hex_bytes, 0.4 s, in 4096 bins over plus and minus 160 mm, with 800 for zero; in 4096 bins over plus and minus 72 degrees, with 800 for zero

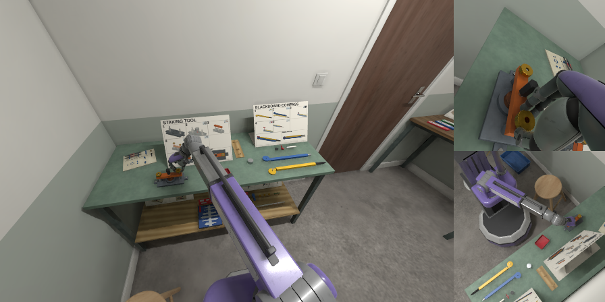R -274 662 598, 0 100 0, -99 0 15, 22, tips 15 28 122, 24 65 123, 6 65 123, -8 28 66, -17 31 57. Base. Head -10 41. Camera 1544, 0 66 75, 100 0 0

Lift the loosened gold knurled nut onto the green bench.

7F57E77C680280082AED480080080080080080080080080080180C7EA800800800800800800800800
